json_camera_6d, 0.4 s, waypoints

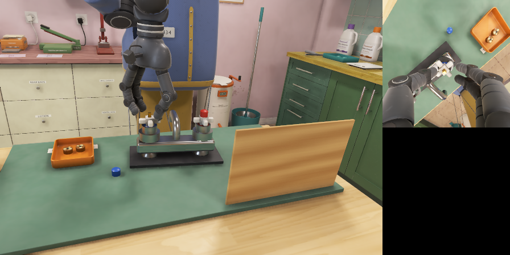R -109 -47 708, -9 90 43, -85 -30 44, 40, tips 0 -32 176, 15 31 177, -15 31 177. Base. Camera 410, 6 -91 -41
{"arm": {"position": [-0.109, -0.047, 0.708], "rotation": [-0.523, 0.321, -0.790, -0.847, -0.296, 0.441], "gripper": 0.040, "thumb": [0.000, -0.032, 0.176], "index": [0.015, 0.031, 0.177], "middle": [-0.015, 0.031, 0.177]}, "base": [0.000, 0.000, 0.000]}

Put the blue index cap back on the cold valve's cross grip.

{"arm": {"position": [-0.121, -0.063, 0.680], "rotation": [-0.527, 0.320, -0.788, -0.845, -0.299, 0.444], "gripper": 0.028, "thumb": [0.000, -0.026, 0.177], "index": [0.015, 0.025, 0.178], "middle": [-0.015, 0.025, 0.178]}, "base": [0.000, 0.000, 0.000]}
